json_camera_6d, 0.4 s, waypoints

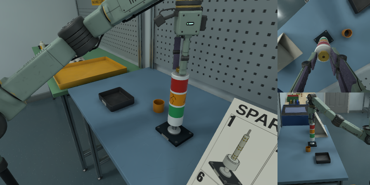R 127 -79 474, 2 87 49, 4 -49 87, 35. Base. Camera 429, -2 -87 -49
{"arm": {"position": [0.127, -0.079, 0.474], "rotation": [-0.999, 0.000, 0.050, 0.044, -0.487, 0.872], "gripper": 0.035}, "base": [0.000, 0.000, 0.000]}

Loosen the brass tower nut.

{"arm": {"position": [0.127, -0.079, 0.474], "rotation": [-0.999, 0.000, 0.050, 0.044, -0.487, 0.872], "gripper": 0.022}, "base": [0.000, 0.000, 0.000]}
